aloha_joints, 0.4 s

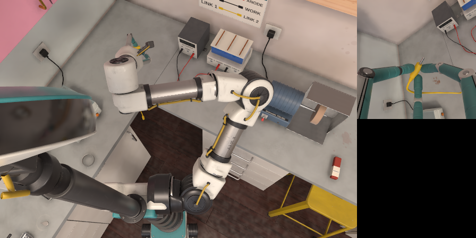R joints 131 31 -73 123 90 -101 -92, 495 -14 1513, 76 6 -65, -65 -6 -76, 11, tips 0 -10 200, 10 9 199, -10 9 200. Torso joints 451. Base. Camera -95 -224 2282, 38 7 -92, 0 -100 -8
[2.286, 0.540, -1.276, 2.144, 1.572, -1.763, -1.614, 0.07, 0.000, -0.010, 0.200, 0.010, 0.009, 0.199, -0.010, 0.009, 0.200, 0.451, 0.000, 0.000, 0.000]

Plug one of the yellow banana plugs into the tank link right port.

[2.286, 0.540, -1.276, 2.145, 1.572, -1.763, -1.614, 0.00, 0.000, 0.008, 0.194, 0.010, -0.003, 0.197, -0.009, -0.003, 0.198, 0.451, 0.000, 0.000, 0.000]
